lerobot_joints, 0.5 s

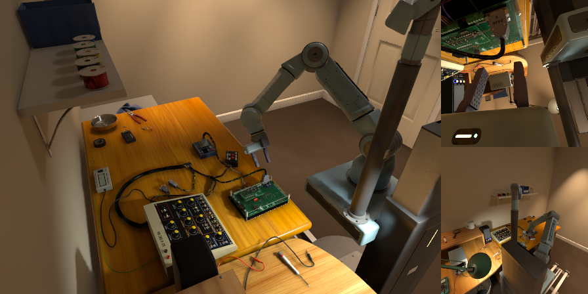R joints -15 48 47 108 -27 71 -137, 282 344 138, -58 -8 -81, 3 -100 8, 42. Torso joints 478. Camera -519 902 896, 74 -33 -58, -42 -91 -2
{"j1.pos": -14.9, "j2.pos": 48.3, "j3.pos": 46.9, "j4.pos": 108.5, "j5.pos": -26.5, "j6.pos": 70.6, "j7.pos": -137.1, "grip.pos": 59, "t1.pos": 478.4}

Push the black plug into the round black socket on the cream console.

{"j1.pos": -31.3, "j2.pos": 33.2, "j3.pos": 42.7, "j4.pos": 123.0, "j5.pos": -26.7, "j6.pos": 49.2, "j7.pos": -108.4, "grip.pos": 48, "t1.pos": 478.3}
